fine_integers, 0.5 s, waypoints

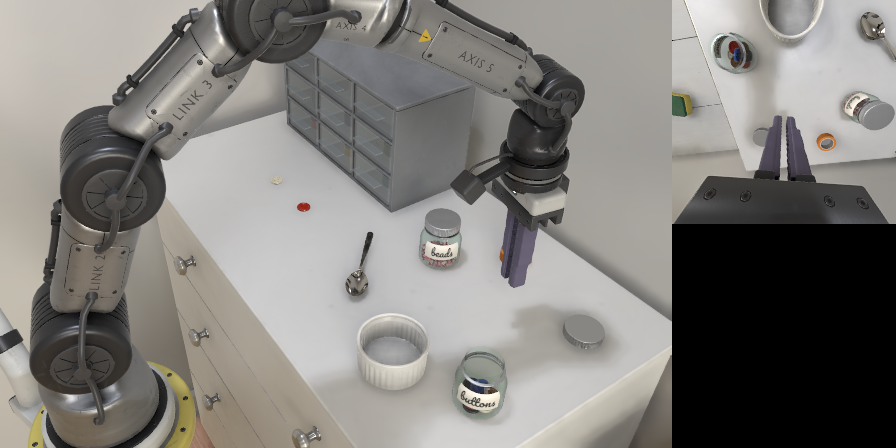R 401 -264 98, 3 -2 -100, 53 85 0, 6. Camera -191 -468 635, 61 49 -62, 62 -78 -1
40114,-26376,9819,8488,29898,-159,642

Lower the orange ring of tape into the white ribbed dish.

53317,-22961,4615,5351,29922,-318,821
